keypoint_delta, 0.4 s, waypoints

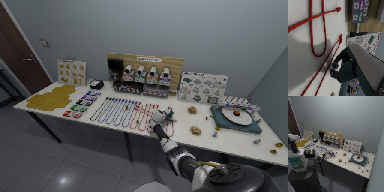R 235 711 580, 70 71 -5, 7 0 100, 10, tips 15 29 124, 16 65 125, 6 44 66, -10 40 59, -21 40 53. Base. Camera 738, 0 62 78, 100 0 0

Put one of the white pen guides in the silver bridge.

R516431504454536510451537490t501511497i501489497m500501497r500501499l500501498 B500500500
